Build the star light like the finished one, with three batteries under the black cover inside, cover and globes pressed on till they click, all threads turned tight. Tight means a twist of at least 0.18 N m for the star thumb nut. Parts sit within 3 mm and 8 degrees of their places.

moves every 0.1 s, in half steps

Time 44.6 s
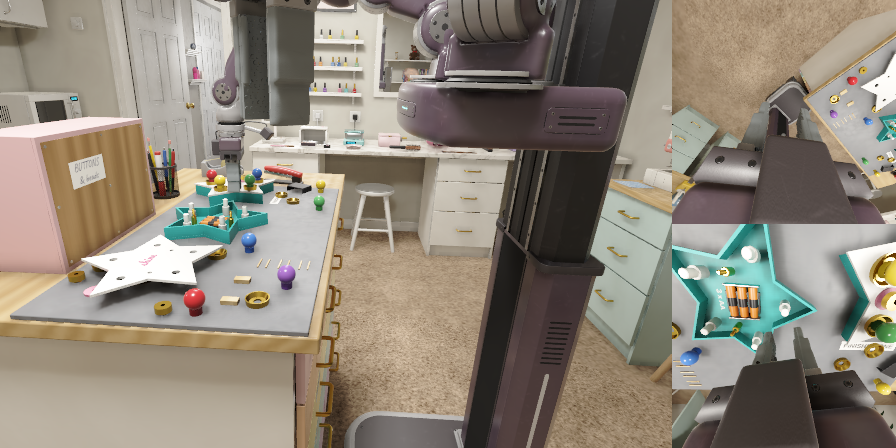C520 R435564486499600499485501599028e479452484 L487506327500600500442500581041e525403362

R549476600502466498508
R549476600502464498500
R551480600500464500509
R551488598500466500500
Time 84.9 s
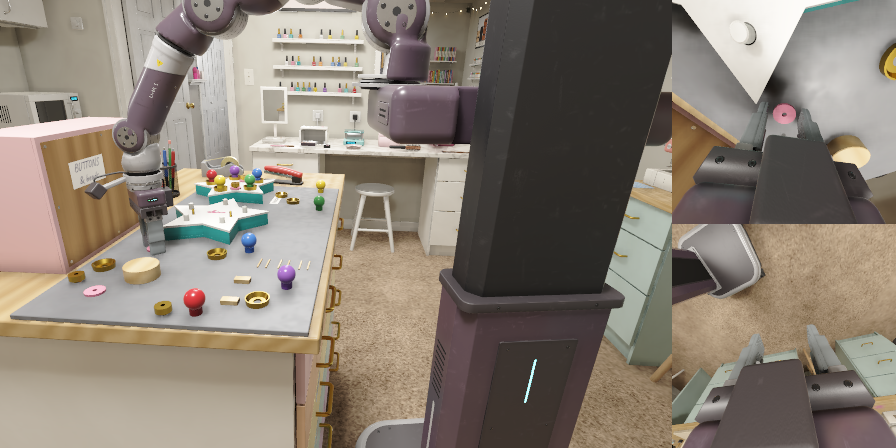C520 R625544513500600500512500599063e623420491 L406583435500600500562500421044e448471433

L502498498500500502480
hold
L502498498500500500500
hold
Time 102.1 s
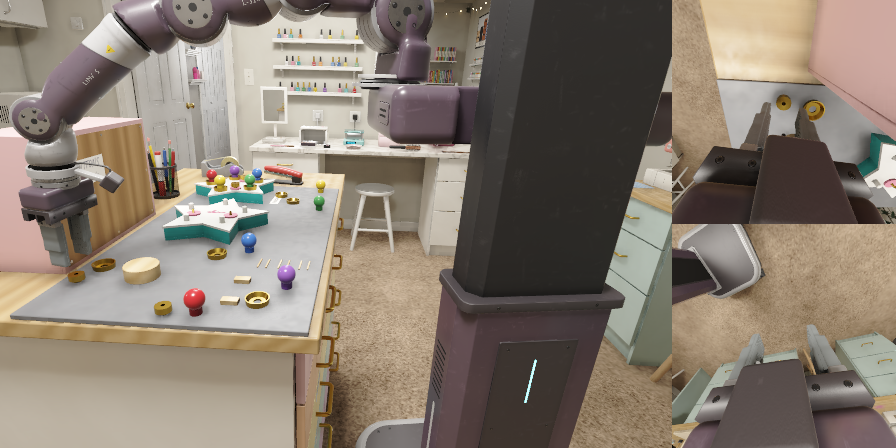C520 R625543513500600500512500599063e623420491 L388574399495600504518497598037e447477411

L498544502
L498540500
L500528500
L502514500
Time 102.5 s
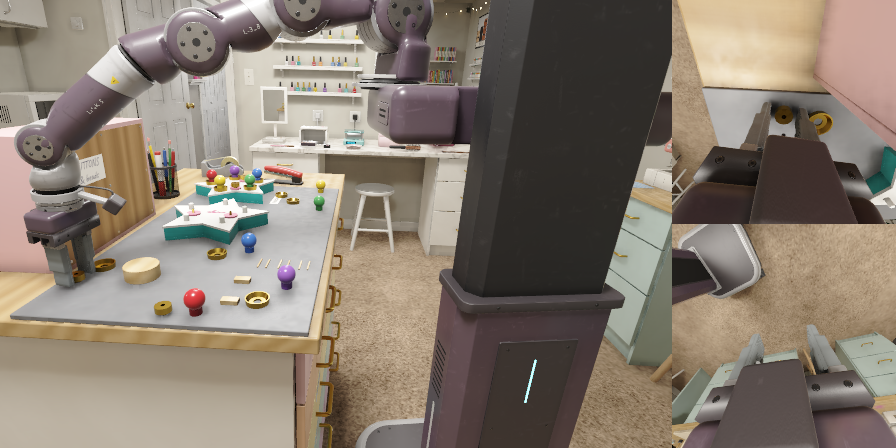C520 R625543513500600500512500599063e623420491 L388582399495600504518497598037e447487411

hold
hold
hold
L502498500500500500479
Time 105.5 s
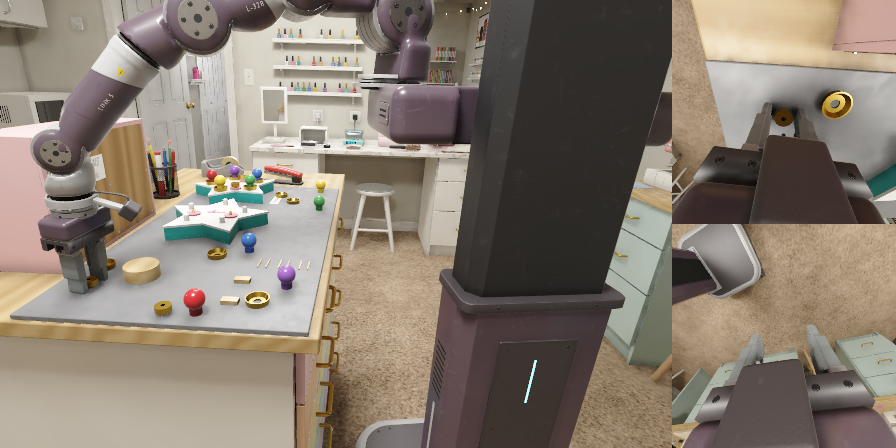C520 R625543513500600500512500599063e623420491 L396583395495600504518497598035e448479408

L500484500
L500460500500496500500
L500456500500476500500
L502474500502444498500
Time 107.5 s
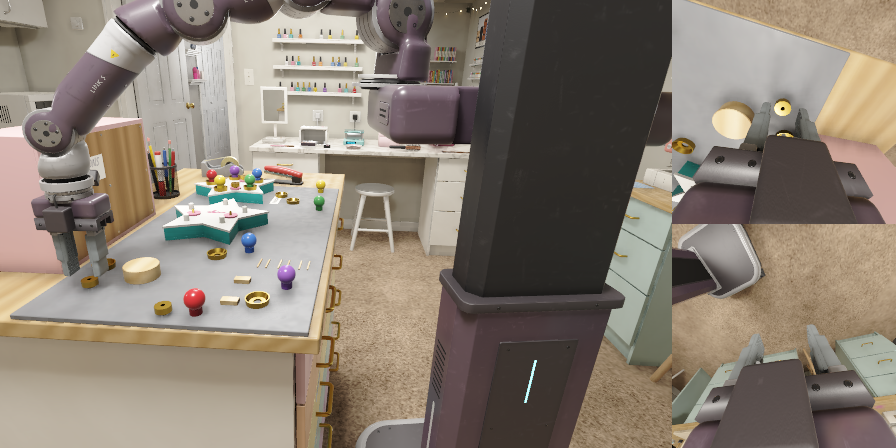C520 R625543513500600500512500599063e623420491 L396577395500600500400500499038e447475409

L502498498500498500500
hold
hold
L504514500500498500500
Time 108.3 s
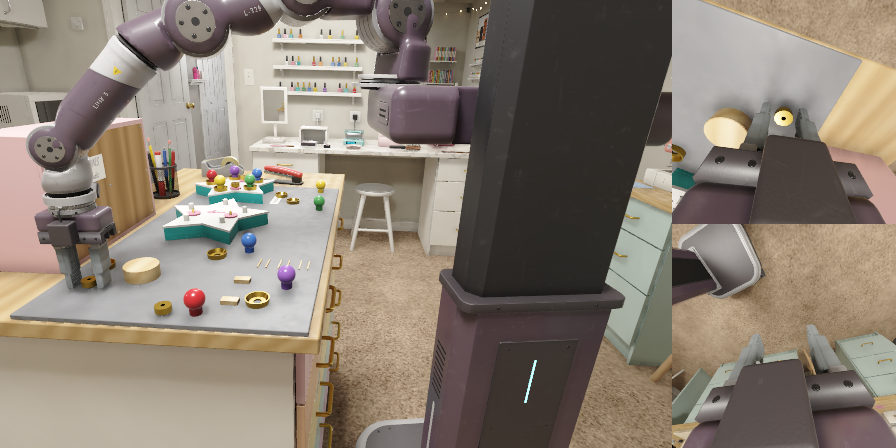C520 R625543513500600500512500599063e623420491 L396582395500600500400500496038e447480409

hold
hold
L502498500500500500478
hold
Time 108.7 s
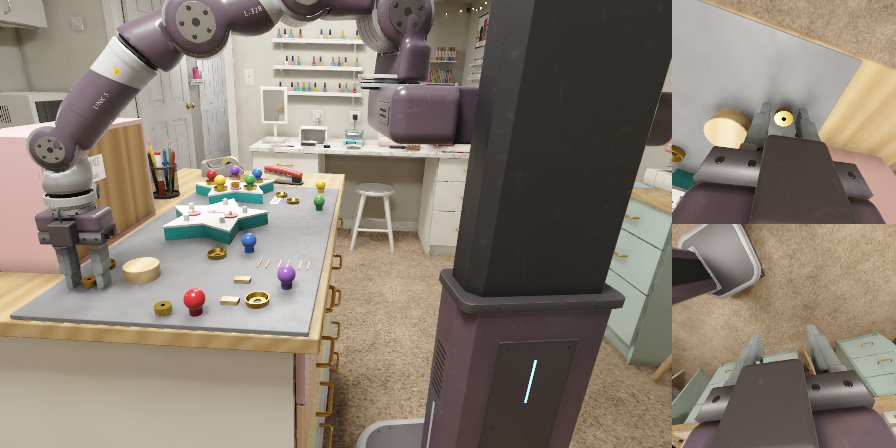C520 R625543513500600500512500599063e623420491 L397583395500600500400500496025e447480409

hold
hold
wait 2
L505472510500496500500
L512448523500490500500
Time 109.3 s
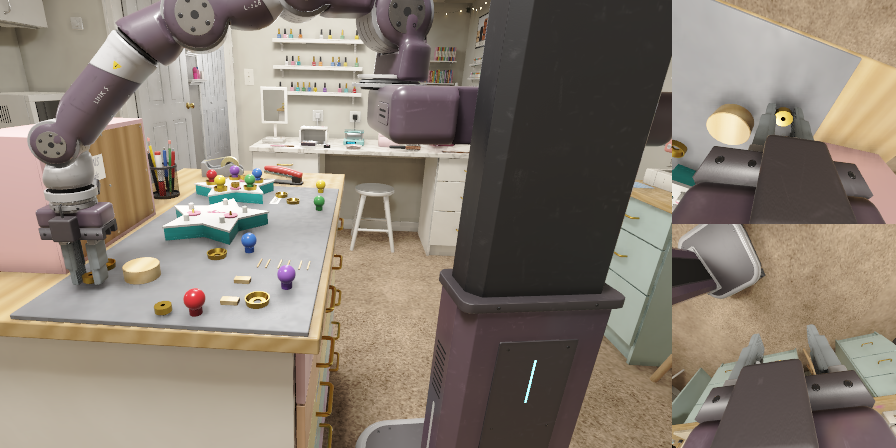C520 R625543513500600500512500599063e623420491 L397579396500600500400500494024e447478409

L524438550500480500500
L535444575502470500500
L542450591502466498500
Re500500502 L543456595500464498500e506428555
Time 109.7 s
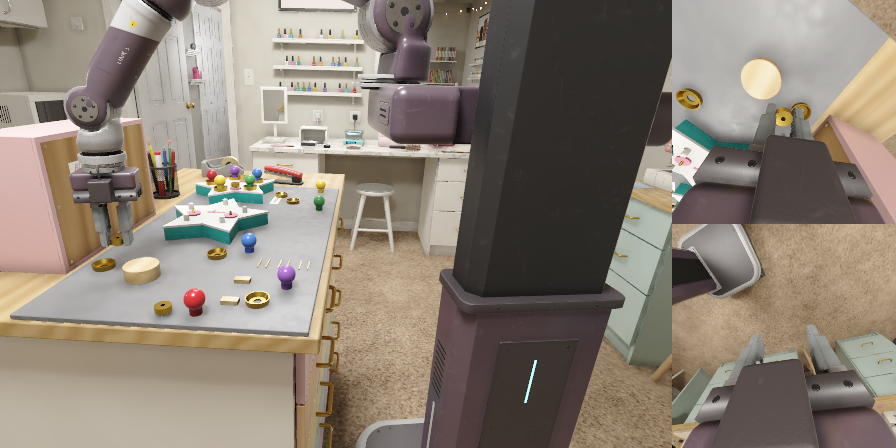C520 R625544513500600500512500599063e623420491 L403569409499600500403499476024e449460417

Re498500496 L543458597500464498500
L541460597502462498500
L539470599502462498500
L537476603502462498500
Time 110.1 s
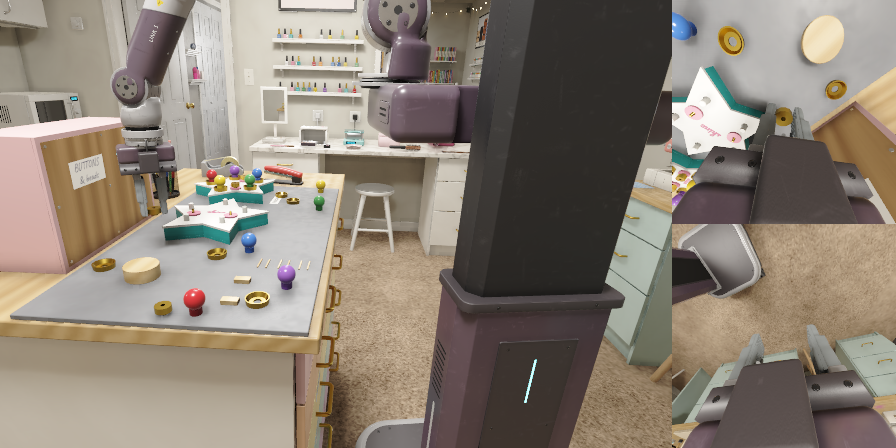C520 R625543513500600500512500599063e623420491 L411562430500600500413500450024e452448430

L529490604502462500500
L522504608500462500500
L516518607500462500500
L511524603502464500500
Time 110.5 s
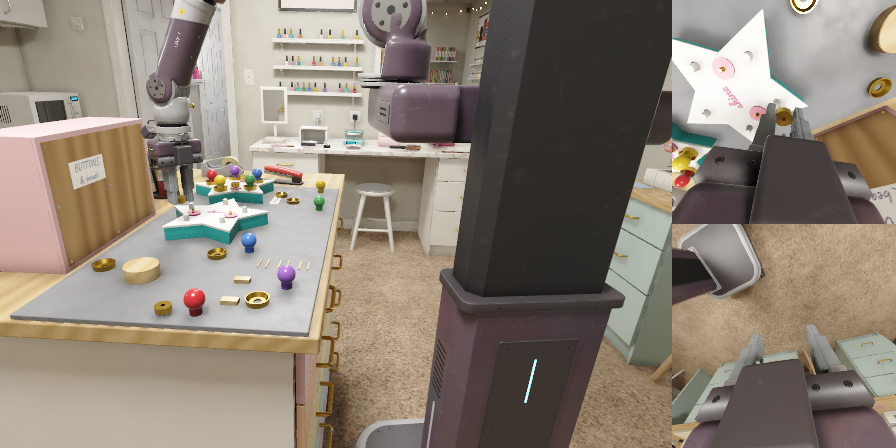C520 R625544513500600500512500599063e623420491 L415563452500600499430499429024e454448445

L506524589502470500500
L505518567502478500500
L503510536502486500500
hold
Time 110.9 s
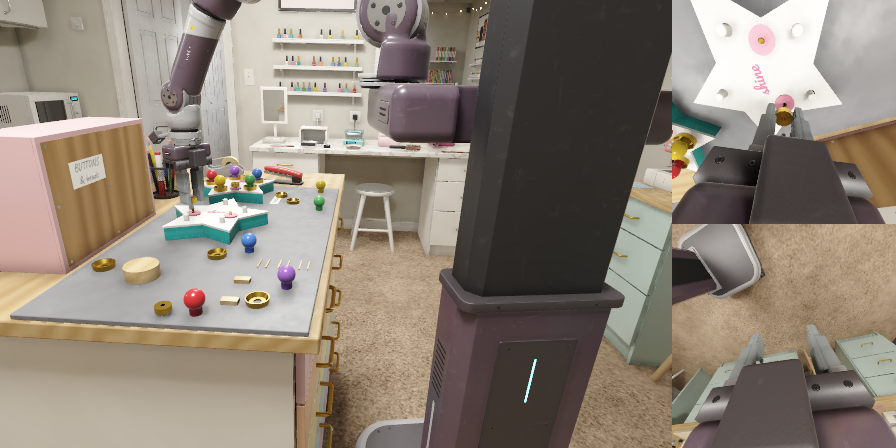C520 R625544513500600500512500599063e623420491 L416567467500600500443500418024e454453454

hold
L502496498
L502498498
L504506498
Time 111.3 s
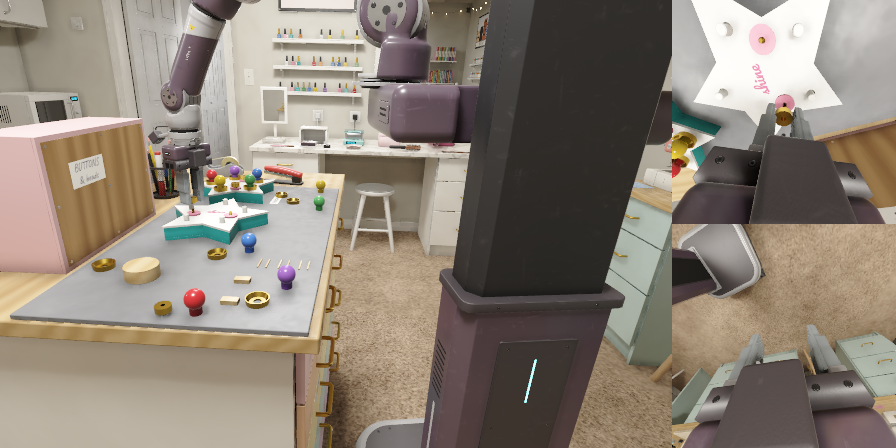C520 R625544513500600500512500599063e623420491 L416567467500600500443500418024e454453454

L504512496
L504514496
L502512496
L502510496
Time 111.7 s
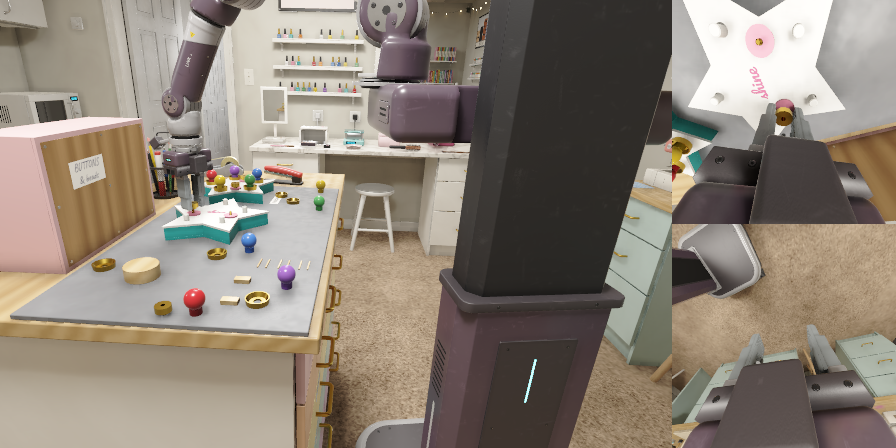C520 R625544513500600500512500599063e623420491 L416570467500600500443500418024e454456454

L502510498
hold
L502500498500508500500
L502498498500546500500
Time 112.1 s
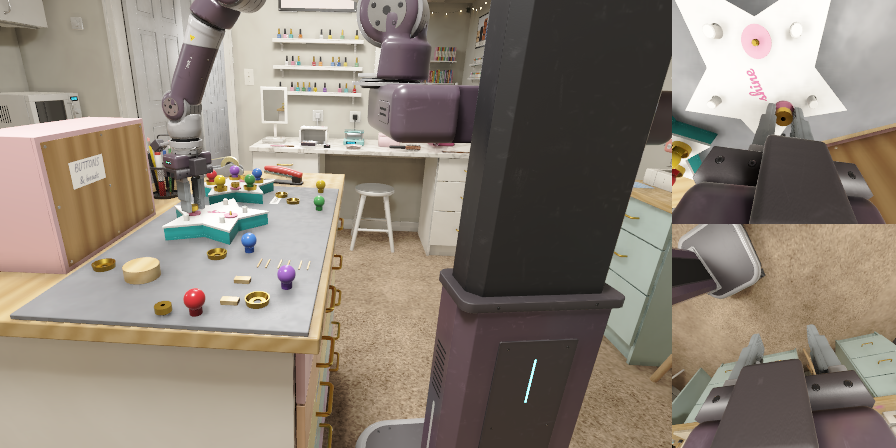C520 R625544513500600500512500599063e623420491 L416572467500600500442500419024e453457454

L502498498500586500500
L502500498500606500500
L502500498502612500500
L502500498502612500500
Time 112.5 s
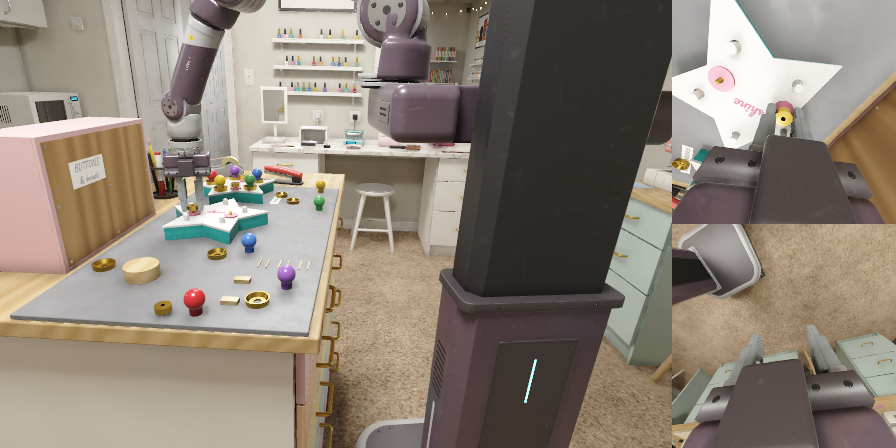C520 R625544513500600500512500599063e623420491 L416572466500600500401500486024e453457454

L502500498500612502500
L502500498500612502500
L502498500500610500500
L502498500500612500500
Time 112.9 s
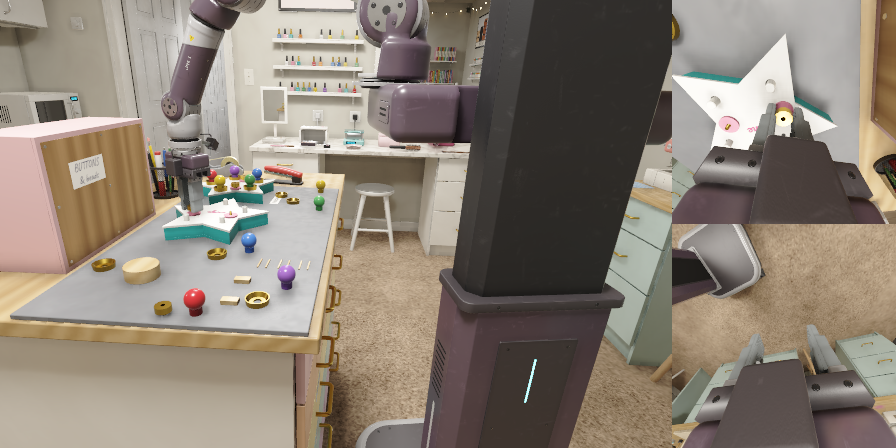C520 R625544513500600500512500599063e623420491 L416572466500600500422500563024e453457454

L504498500500612500500
L504498500500614500500
L504498498500610500500
L504498498500612500500
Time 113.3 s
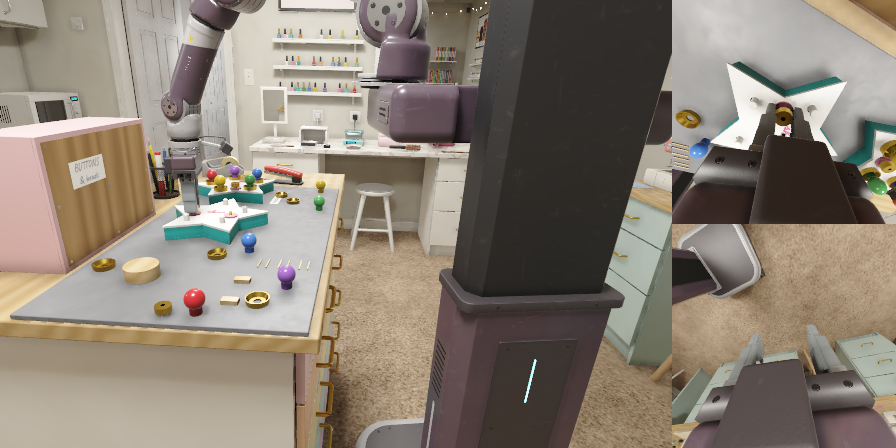C520 R625544513500600500512500599063e623420491 L415572467500600500494500600024e453457454

L504498498500612500500
L504498498500612500500
L504498498500612500500
L504498498500612500500
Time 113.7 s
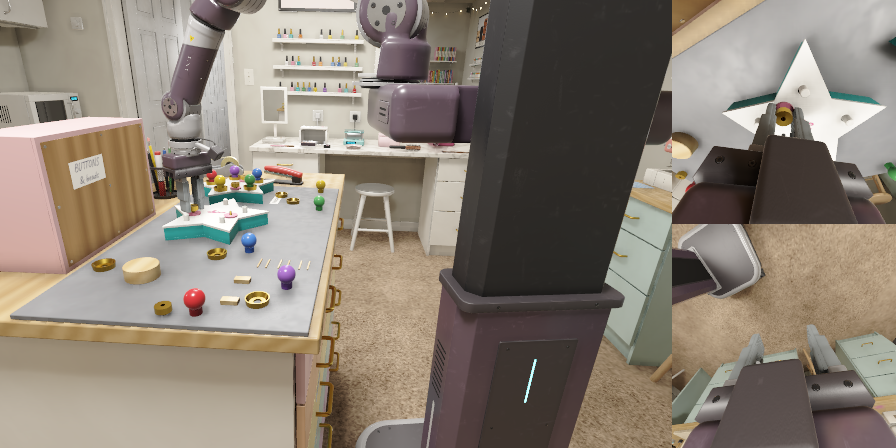C520 R625544513500600500512500599063e623420491 L416572467500600500570500572024e453457454

L504498498500612500500
L504498498500610500500
L504498498500612500500
L504498498500612500500
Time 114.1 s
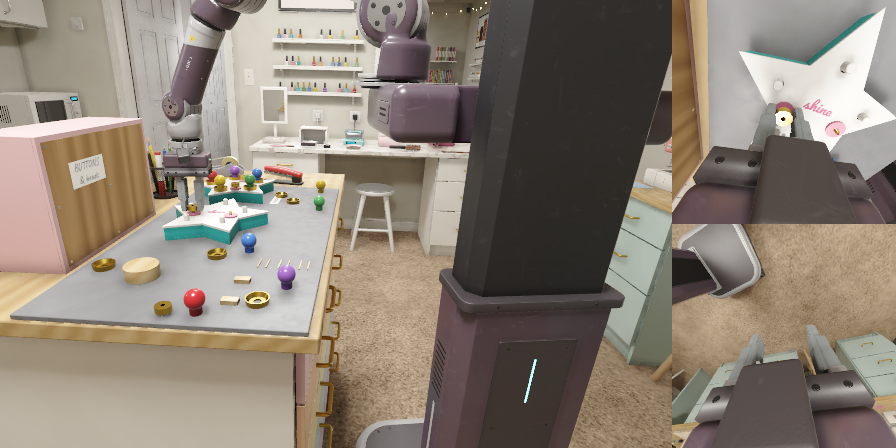C520 R625544513500600500512500599063e623420491 L416572467500600500600500498024e453457454

L504498498502610500500
L504498496502610500500
L502500496500610500500
L502498496500612502500
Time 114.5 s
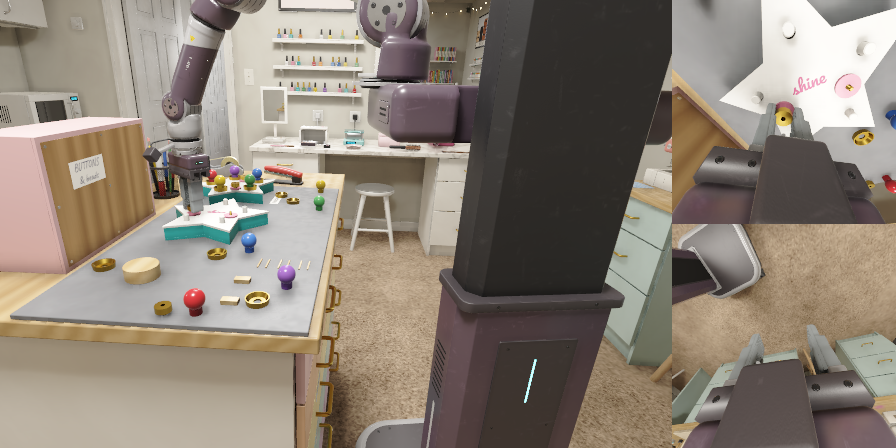C520 R625544513500600500512500599063e623420491 L416572467500600500567500426024e453457454

L502498496500610502500
L502498498500612502500
L502498498500604500500
L502498498500566500500
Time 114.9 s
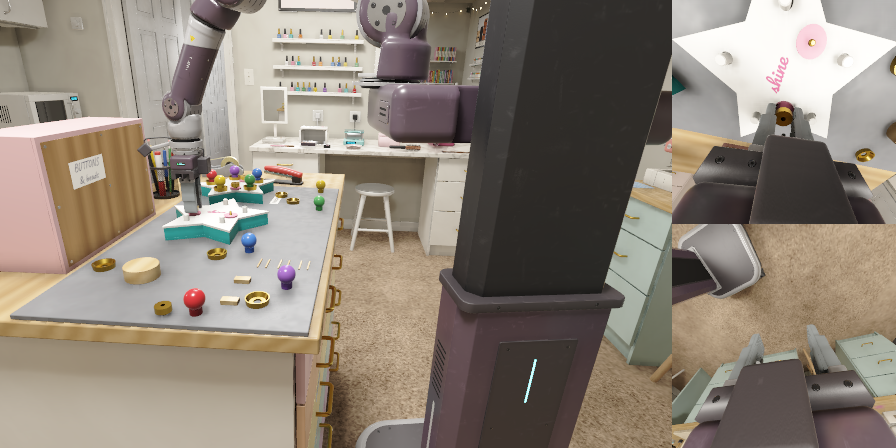C520 R625544513500600500512500599063e623420491 L416572467500600500497500400024e453457454

hold
hold
hold
L502498498500500500510
L502500498500500500509
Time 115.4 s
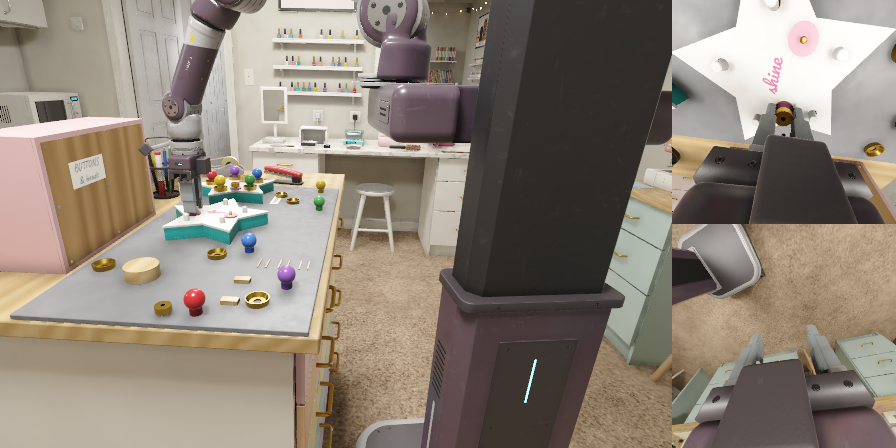C520 R625544513500600500512500599063e623420491 L416572467500600500493500400034e453457454

hold
hold
L502496498500476500500
L502496498500436500500
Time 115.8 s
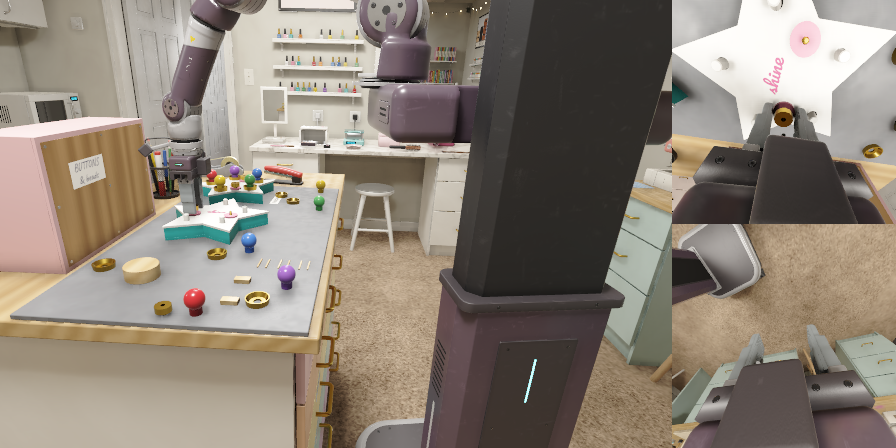C520 R625544513500600500512500599063e623420491 L416572467500600500495500400033e453458454

L502496498500406502500
L502498498500396502500
L502498498500394500500
L502498498500394500500
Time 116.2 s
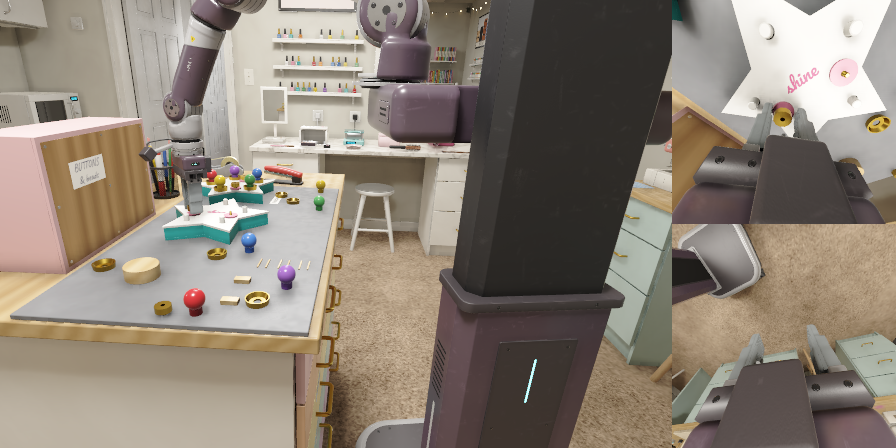C520 R625544513500600500512500599063e623420491 L416572467500600500566500425033e453457454

L500496498500392500500
L502496498500394500500
L502498498500392500500
L502498498500392500500
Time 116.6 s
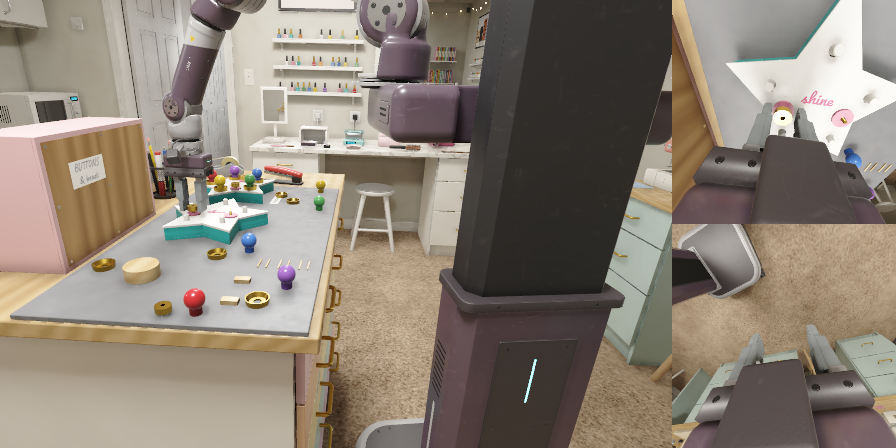C520 R625544513500600500512500599063e623420491 L416572467500600499599500485033e453457454

L502498498500396500500
L502498498502394500500
L502498498502394500500
L502496498500394500500
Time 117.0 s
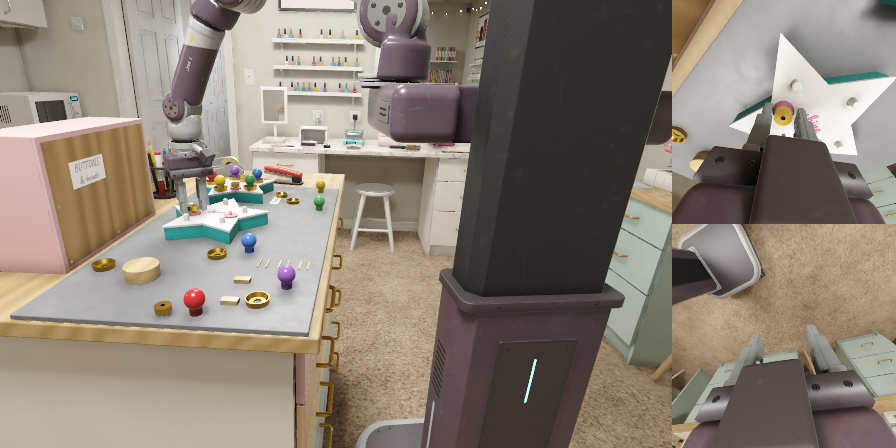C520 R625544513500600500512500599063e623420491 L416572467500600500581500559033e453457454

L502496498500394500500
L502498500500394500500
L502498498500394500500
L502498498500394500500
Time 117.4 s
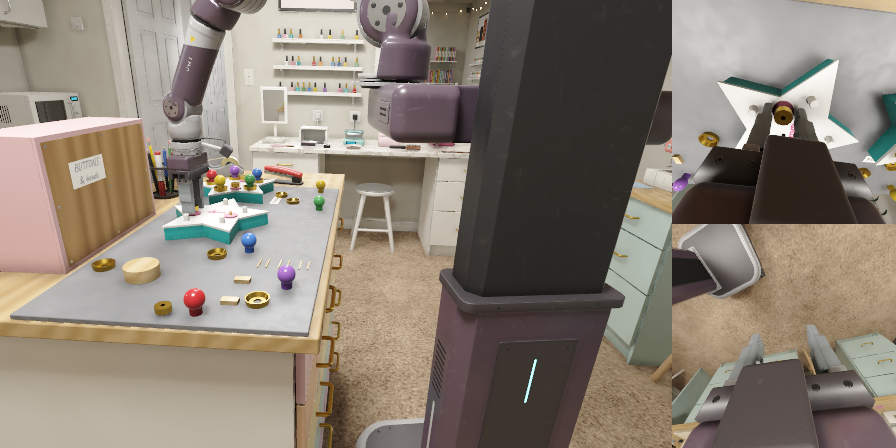C520 R625544513500600500512500599063e623420491 L416572467500600500506500600033e453457454

L502496498500394500500
L502496498502394500500
L502498498502394500500
L502498498500394500500
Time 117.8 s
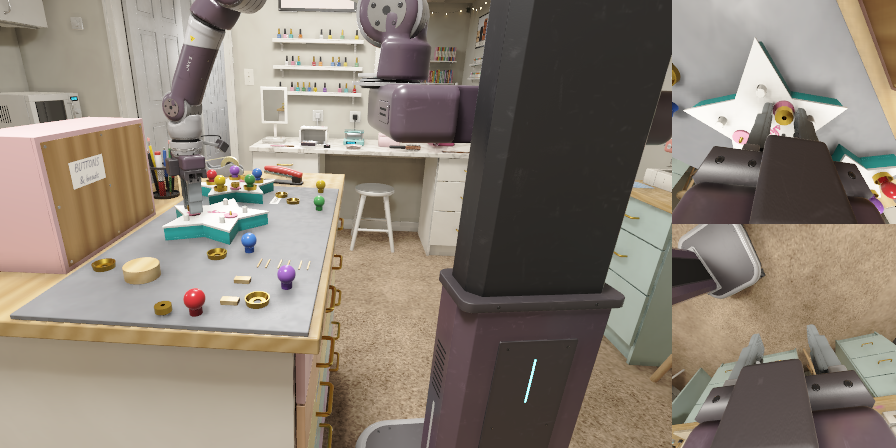C520 R625544513500600500512500599063e623420491 L416572467500600500434500575033e453457454

L502498498500392500500
L502498498500394500500
L502498498500394500500
L500496498500394500500
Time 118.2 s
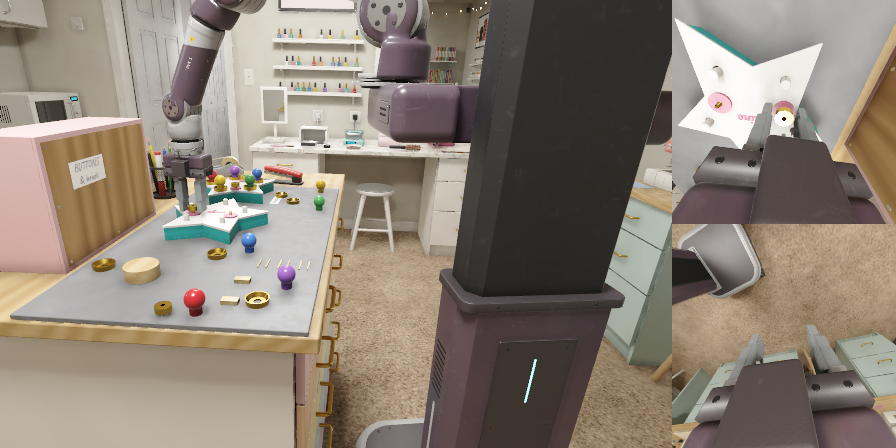C520 R625544513500600500512500599063e623420491 L416572467500600500401500516033e453458454

L502496498500418500500
L502498498500460500500
hold
hold
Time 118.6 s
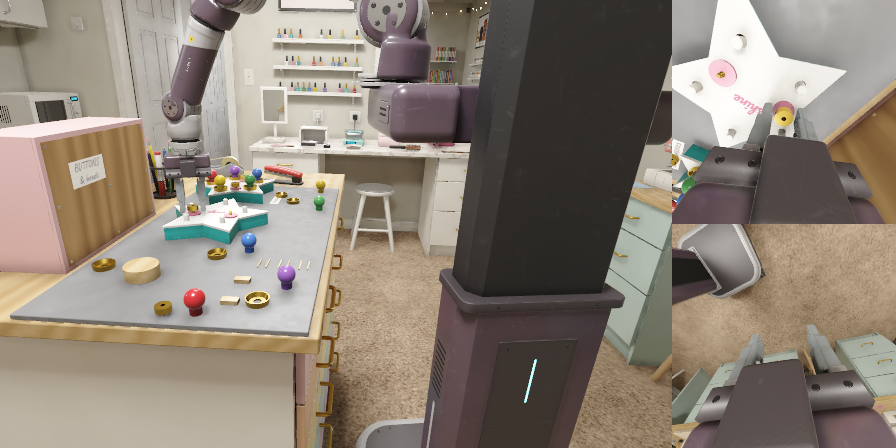C520 R625544513500600500512500599063e623420491 L416572467500600500405500468033e453458454

L502496498500500500479
hold
hold
hold
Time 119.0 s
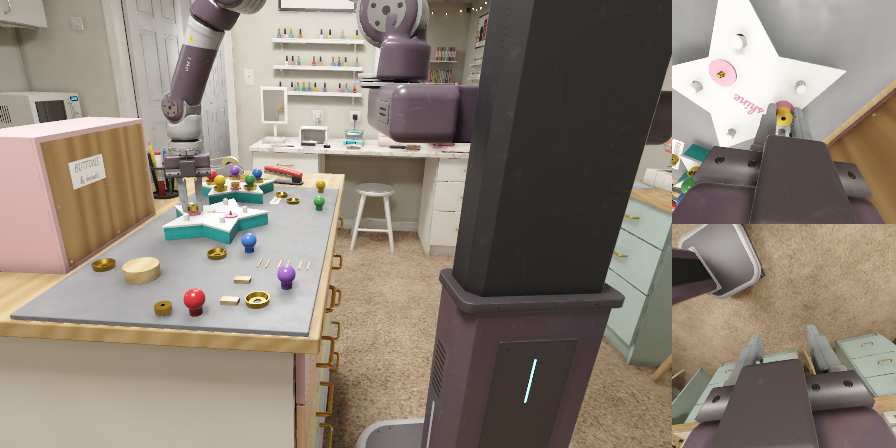C520 R625544513500600500512500599063e623420491 L416572467501600500405500468023e453458454

L502498498502524502500
L502498498502566502500
L502498498500598500500
L502498498500606500500
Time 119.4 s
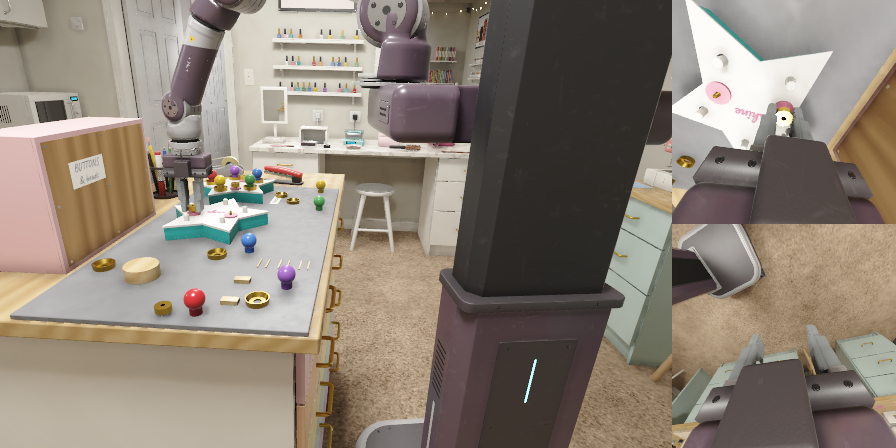C520 R625544513500600500512500599063e623420491 L416572467500600500400500510023e453458454

L502498498500606500500
L502498498500608500500
L502498498500608500500
L502498498500608502500
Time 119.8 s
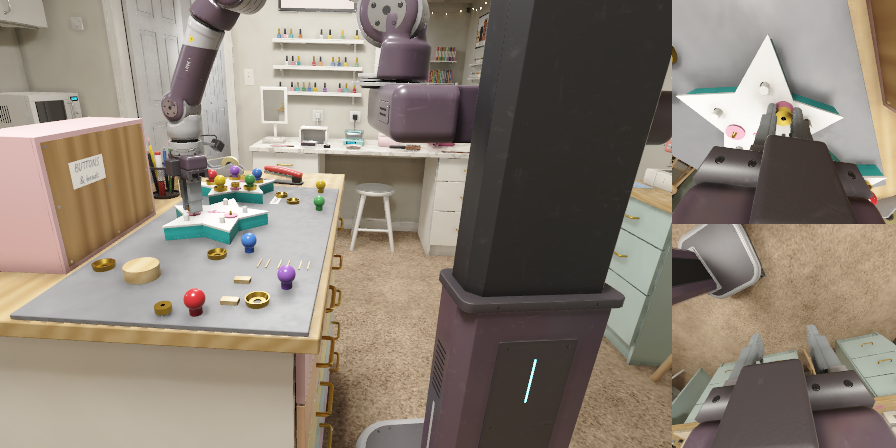C520 R625544513500600500512500599063e623420491 L416572467500600500437500578023e453458454

L504498498500608502500
L504498498500608500500
L504498498500608500500
L504498498500608500500
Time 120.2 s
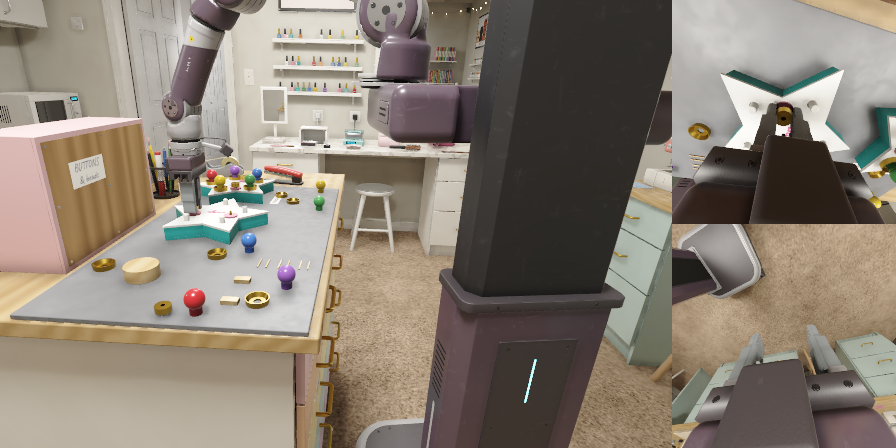C520 R625544513500600500512500599063e623420491 L416572467500600500502500600023e453457454

L504498498500606500500
L502498498500606500500
L502498498500608500500
L502498498500608500500
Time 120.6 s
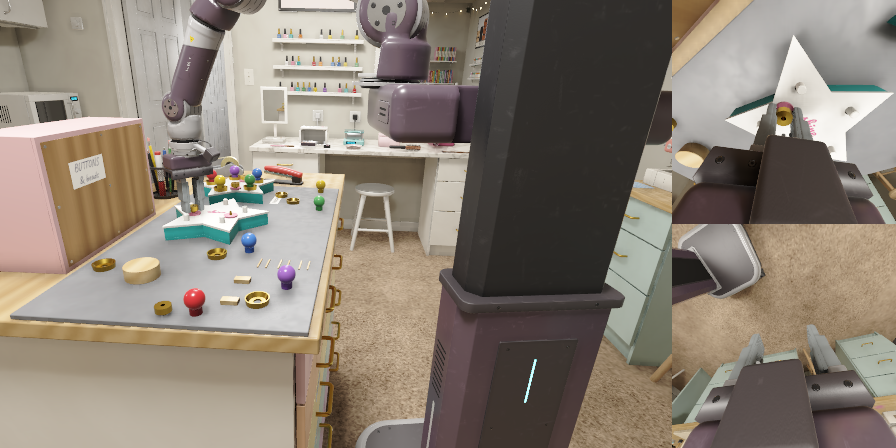C520 R625544513500600500512500599063e623420491 L416572467500600500579500562023e453458454

L502498498500608500500
L502498498500608500500
L502498498500608500500
L502498498500608500500
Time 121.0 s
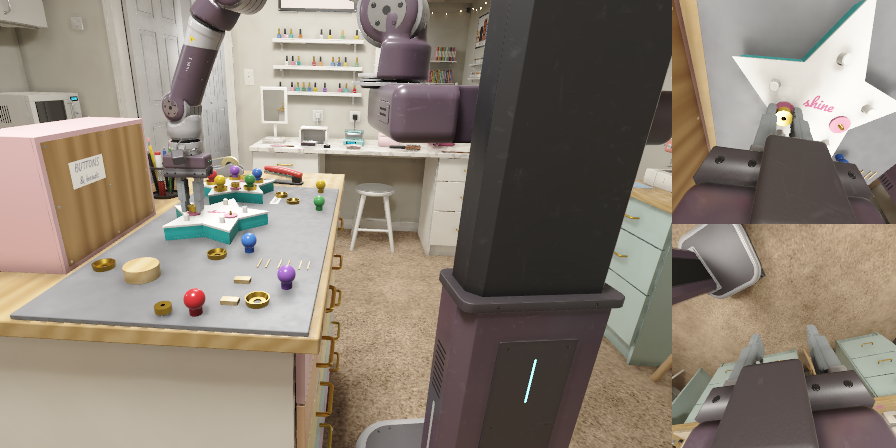C520 R625544513500600500512500599063e623420491 L416572467500600500599500487023e453458454

L502498498500608500500
L502498498500608500500
L502498498502608500500
L502498498502608500500
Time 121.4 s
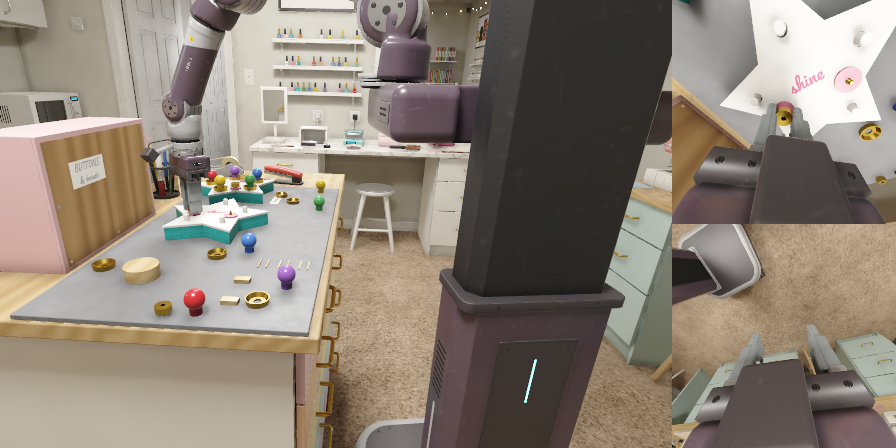C520 R625544513500600500512500599063e623420491 L416572467500600500560500420023e453458454

L502498498500608500500
L502498498500608502500
L502498498500584502500
L502498498500542500500
